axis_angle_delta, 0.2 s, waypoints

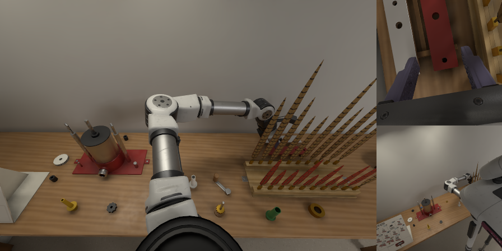R 693 -380 80, 1 -54 -84, -100 -3 1, 58. Base. Camera 251 1 618, 71 1 -70, 1 -100 0

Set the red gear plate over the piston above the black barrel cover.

position: 0.1 -4.7 -1.1; rotation: -0.31 -0.93 0.19 0.3
